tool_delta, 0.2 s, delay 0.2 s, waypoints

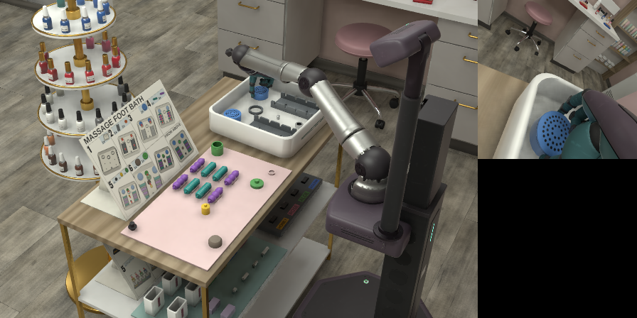R 86 1418 2343, -1 100 1, 74 0 67, 41, tips 16 9 124, 15 85 126, 6 45 63, -10 43 56, -22 42 51. Base. Camera 1474, 0 60 80, 100 0 0

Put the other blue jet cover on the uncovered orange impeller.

R499501500501499483507t500494500i500505500m500499500r500500500l500500500 B500500500
